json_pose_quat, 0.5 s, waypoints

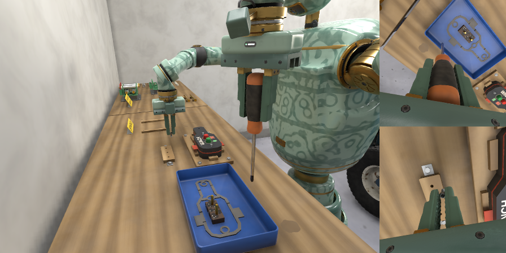R 551 -90 76, 0 1 -100, -100 -1 0, 8. L 445 338 263, -1 0 -100, 53 -85 0, 29. Base. Camera 619 662 375, -17 -92 -35, -98 20 -5
{"right": {"position": [0.551, -0.090, 0.076], "rotation": [0.005, -0.710, 0.704, 0.004], "gripper": 0.008}, "left": {"position": [0.445, 0.338, 0.263], "rotation": [0.001, 0.962, 0.275, -0.004], "gripper": 0.029}, "base": [0.000, 0.000, 0.000]}

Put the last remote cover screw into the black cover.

{"right": {"position": [0.449, -0.128, 0.105], "rotation": [-0.001, -0.710, 0.704, 0.004], "gripper": 0.005}, "left": {"position": [0.445, 0.337, 0.264], "rotation": [0.000, 0.962, 0.274, -0.004], "gripper": 0.000}}
